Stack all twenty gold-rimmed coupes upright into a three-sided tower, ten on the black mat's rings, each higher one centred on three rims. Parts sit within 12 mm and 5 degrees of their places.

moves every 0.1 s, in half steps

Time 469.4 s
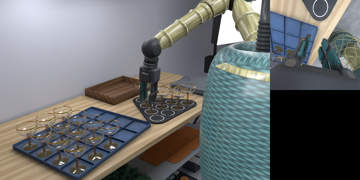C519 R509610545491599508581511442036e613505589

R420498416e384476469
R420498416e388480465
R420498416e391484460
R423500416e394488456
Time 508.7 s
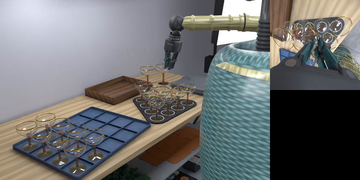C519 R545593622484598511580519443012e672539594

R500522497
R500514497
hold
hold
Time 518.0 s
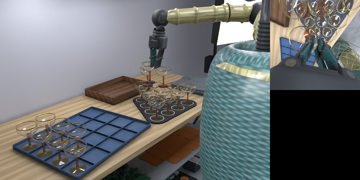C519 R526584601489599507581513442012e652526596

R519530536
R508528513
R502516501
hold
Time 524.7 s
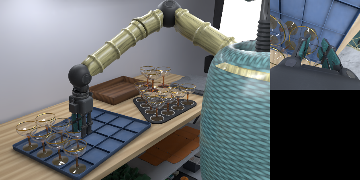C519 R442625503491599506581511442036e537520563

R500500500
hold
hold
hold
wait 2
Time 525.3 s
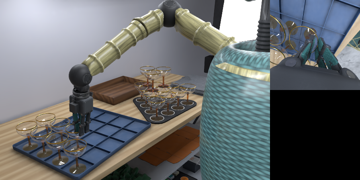C519 R442625503491599506581511442012e537519563

R500484500
R500462500
R500430503e522472501
R507410507e531464505
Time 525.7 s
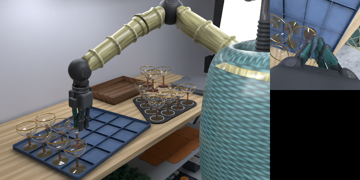C519 R442617503491599506581511442012e540516563

R527406524e552458517
R549418542e568460531
R566438559e584470545
R576456569e590478549
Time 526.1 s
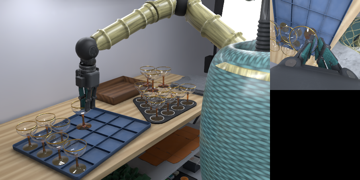C519 R451600511490599506581512442012e554508569

R579466571e595486550
R581466572e598488548
R583468573e601490545
R583468573e603494541
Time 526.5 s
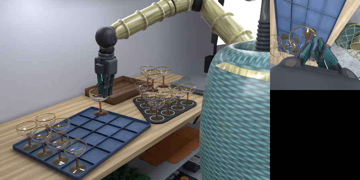C519 R468592527490599506581512442012e575505580

R581468572e604498537
R581468572e604502532
R579466571e607506529
R581466572e606510526
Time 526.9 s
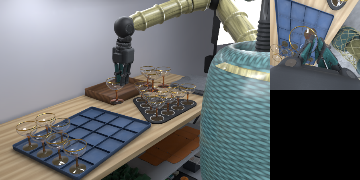C519 R483586540490599506581512442012e598505587

R581466572e606512524
R581468572e607516519
R578468573e604520515
R581468572e602524511
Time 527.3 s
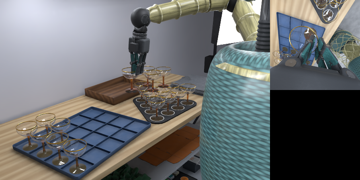C519 R502578558490599506581512442012e622509592

R581466572e602526509
R579466571e600528505
R578468573e595532501
R578468573503500500500e592534499
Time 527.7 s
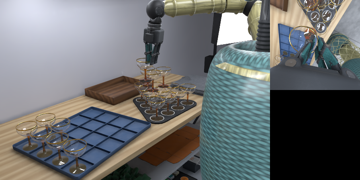C519 R519571573490599506581512442012e643516593

R580468574e588536496
R581466572e583536493
R579466571e579538492
R578466573e573538490
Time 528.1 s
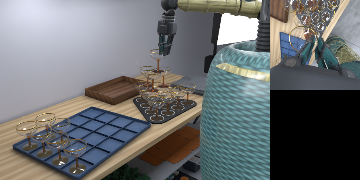C519 R537564589490599507581512442012e661524592

R578466573e566538490
R578470573
R580482574
R579500571
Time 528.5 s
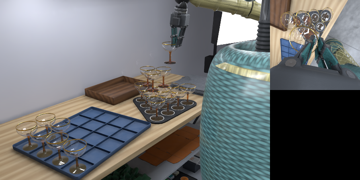C519 R554558605490599507581512442012e675532590

R570534564
R555566551
R534592532
R517602514502500501500e528556498
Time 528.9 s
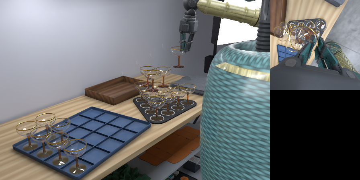C519 R566571616490599507581512442012e685544588

R505596503e520546499
R501580498e512538501
R500556497500500500500e507522500
R500536497e506512499
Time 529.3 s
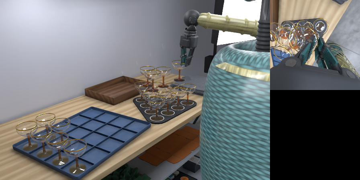C519 R567588617490599507581512442012e688552588

R500514497e503506500
R500504497
hold
hold
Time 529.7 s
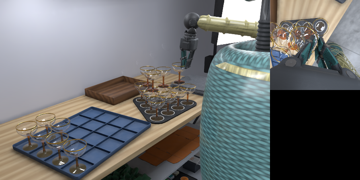C519 R567591616490599507581512442012e689553588

R501510498
R501520498
R501528498
R501526498
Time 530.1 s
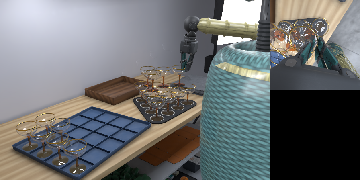C519 R567595616490599507581512442012e689554588

R500520497
R500512497
R498506499
hold
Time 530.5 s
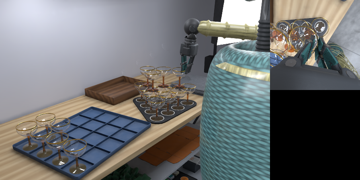C519 R567598616490599507581512442012e690555588

hold
R498498499
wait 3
R500500500500500500524
hold
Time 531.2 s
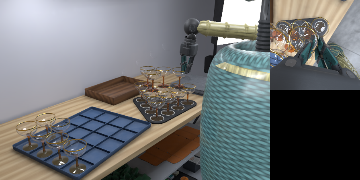C519 R567598616490599507581512442012e690555588

hold
hold
hold
hold
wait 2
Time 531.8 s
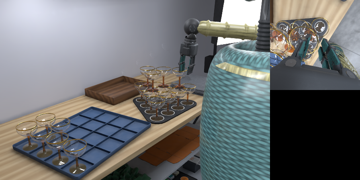C519 R567598617490599507581512442036e690555588

R500480497
R496456495
R482434487
R464426475
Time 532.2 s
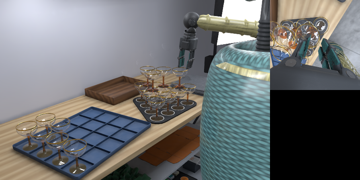C519 R565588615490599507581513442036e688552588

R439452459
R419486445
R409510438e425446523
R409516438e418452523
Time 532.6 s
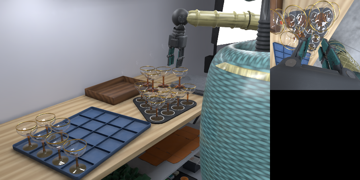C519 R548585603490599507581512442036e675539592

R412516437500500500500e416456521
R410516436
R408518437
R409518438
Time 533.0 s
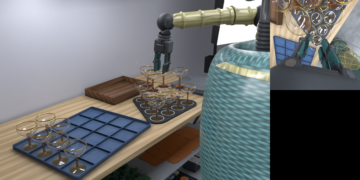C519 R529588590491599507581512442036e656529596

R410518436e403466509
R409518438e397470508
R409518438e396472505
R409516438499500502500e395472499
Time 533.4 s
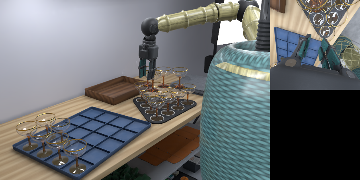C519 R509592577491599507581512442036e634521597

R412518437e396476495
R409518438e394480491
R409518438e392484487
R409516438e391488484
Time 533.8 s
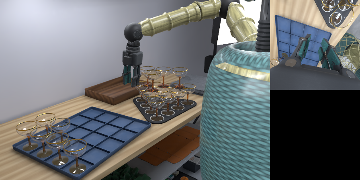C519 R490596564491599507581511442036e611516595

R409516438e393490481
R409518438e393494475
R411518439500500500500e395498472
R409518438e394502469
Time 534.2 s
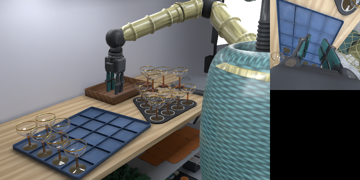C519 R471599551492599507581511442036e588514590

R409518438499500502500e398504467
R409518438e401508464
R408516440e402508458
R408518440e405512454
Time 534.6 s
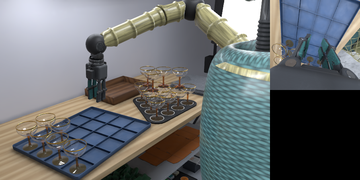C519 R452603537492599506581510442036e566515582

R409518438e406516453
R411518439e410518451
R412518440e412522447
R416520443e418524447
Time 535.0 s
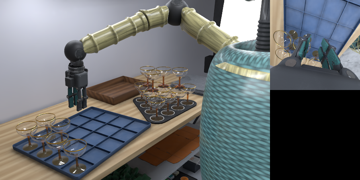C519 R433607524492599506581510442036e546519571

R427526451e429526452
R442530461e443526462
R465530477
R483526490
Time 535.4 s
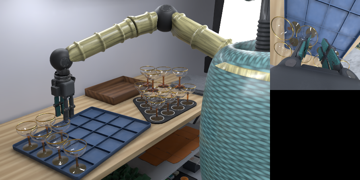C519 R422613517492599506581510442036e533524562

R494514498
hold
R500500500
hold
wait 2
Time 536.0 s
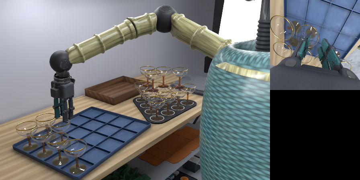C519 R422614517491599506581511442036e532525562

R500514500
R500528500
R499540502
R500542503e492524504
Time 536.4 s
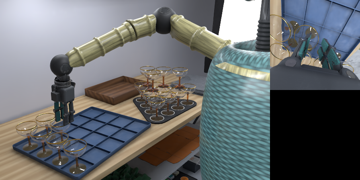C519 R422619517491599506581511442036e531527562

R502534501e494522505
R501524498
hold
R501504498
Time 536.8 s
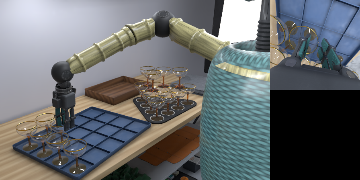C519 R422625517491599506581511442036e530530562

hold
R500500500500500500464
hold
hold
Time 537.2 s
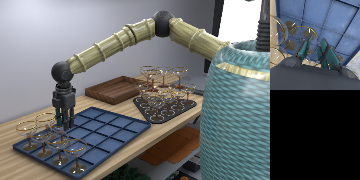C519 R422625517491599506581511442019e530530562

hold
hold
hold
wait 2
R500482500
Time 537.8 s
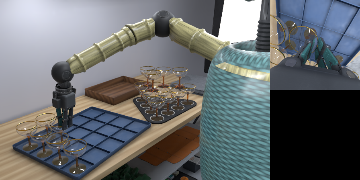C519 R422625517491599506581511442012e530530562

R500458500
R503428502e516468499
R511408505e527460504
R534406522e546452518
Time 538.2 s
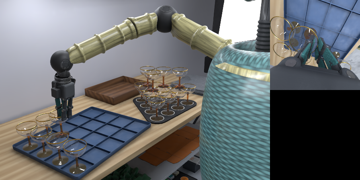C519 R423611518491599506581511442012e534524562

R557418538e564452534
R576438552e581460548
R587454557e589470554
R593464559e595474553
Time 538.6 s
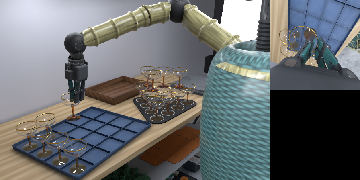C519 R438597527490599506581512442012e550515572

R595466560e597476549
R595466560e600480546
R592466560e599484543
R592466560e603488539
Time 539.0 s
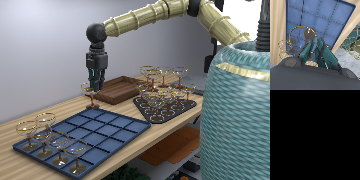C519 R457590540490599506581512442012e572510582

R594464562e605490535
R595466560e607494532
R595466560e607498529
R593466559e607504525
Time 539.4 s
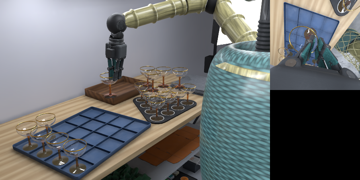C519 R477583553490599506581512442012e595509589

R593464559501500498500e608506520
R592466560e608510518
R592466560e607512515
R592466560e608516510
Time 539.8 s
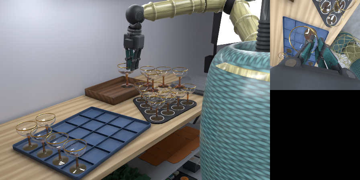C519 R497575566490599507581512442012e619511593

R593466559e606520506
R593464559e604524502
R593464559e602528501
R592466560e602532499
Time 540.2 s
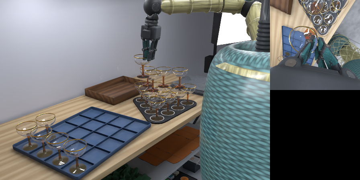C519 R517568579490599507581512442012e641517594

R592466560e597534495
R592470560501500498500e592536492
R592480560e589544492
R589510558
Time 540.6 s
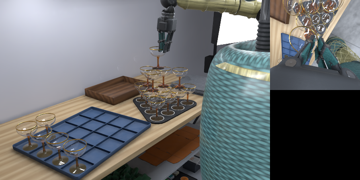C519 R535562590490599507581512442012e661525593

R581542552500500500500
R558574539
R534596522
R514596508
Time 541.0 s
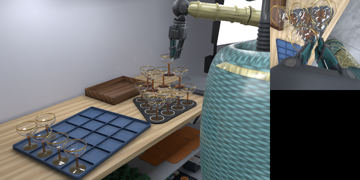C519 R550576600490599507581512442011e674538592

R503580500e511536505
R501558498
R500538500
R500516497
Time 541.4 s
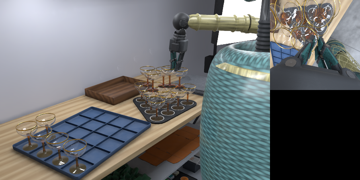C519 R551590601490599507581512442011e676543593

hold
R500498497
hold
R500500500
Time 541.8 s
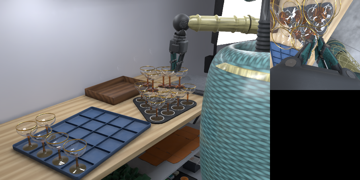C519 R551590600490599507581512442011e676543593

R500508497502500501500
R501518496502500504500
R502524497
R501524498500500503500
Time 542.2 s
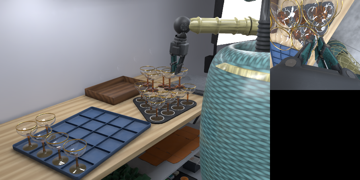C519 R551594600488599508581514442011e678545593

R498520499
R500514497
hold
hold
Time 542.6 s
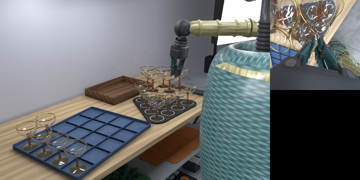C519 R551597600487599509580515443011e678546593

hold
R498500499500500500500
hold
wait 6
R498498499500500500524
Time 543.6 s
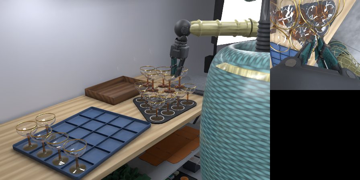C519 R551597600488599509580515443011e678546593

R498500499
hold
hold
hold
hold
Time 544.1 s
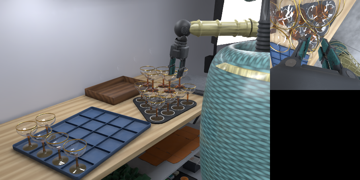C519 R551597600488599509580515443036e678546593

R500478500
R495456497
R470446484498500499500
R438452470
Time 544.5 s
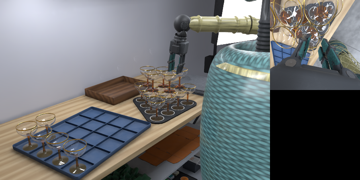C519 R549590599487599508581515443036e675542593

R410476461e413440519
R400500454e400446520
R399514453e394452518
R397518451500500500500e389456515
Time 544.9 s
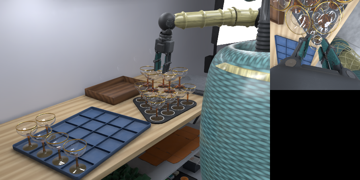C519 R529588590489599508581514442036e655530597

R395518450e387460511
R394518452e386466505
R396518453500500500500e386472502
R397518451e385476497
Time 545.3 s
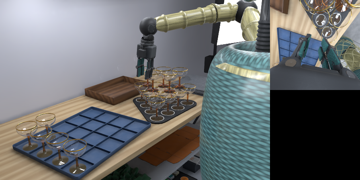C519 R506591580490599508581513442036e630522598

R397518451e385480492
R396516453e387486491
R396516453499500502500e387490486
R396518453e386494481
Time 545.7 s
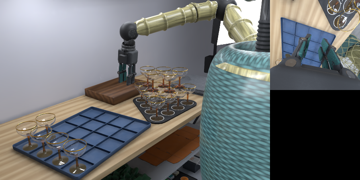C519 R484595569490599507581512442036e604518596

R397518451500500500500e387500476
R397516451e389502473
R394518452e390506468
R396518453499500502500e392510465
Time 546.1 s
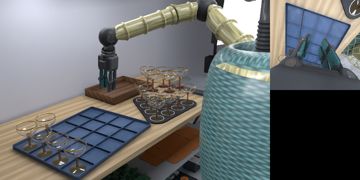C519 R462599559491599507581512442036e580518589

R396518453e395514462
R396518453e398516457
R396518453e399520453
R396516453500500500500e401524449
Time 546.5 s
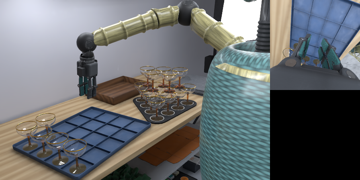C519 R440603549491599506581511442036e557521580

R396516453e402526445
R396518453e404530442
R398520454e409534438
R401522457e413538436
